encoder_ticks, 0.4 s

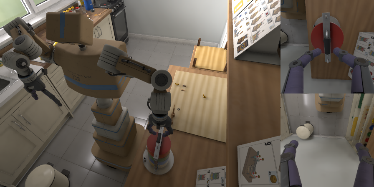R joints 154 -14 -124 72 -64 73 83, 344 -29 393, 0 0 -100, 0 100 0, 126, tips 0 -74 146, 0 74 147. L joints 137 2 102 97 69 45 82, 307 527 299, 0 0 -100, -8 100 0, 26, tips 0 22 146, 0 -21 146. Torso joints 575. Base. Camera 646 602 957, -62 -27 -74, -33 94 -7
3795,1894,642,2864,1322,2878,2996,126,0,-74,146,0,74,147,3612,2070,3212,3147,2831,2557,2986,26,0,22,146,0,-21,146,575,0,0,2048

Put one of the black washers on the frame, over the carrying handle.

3795,1894,643,2864,1322,2877,2997,126,0,-74,146,0,74,147,3612,2070,3213,3146,2832,2558,2988,80,0,58,151,0,-57,151,575,0,0,2048
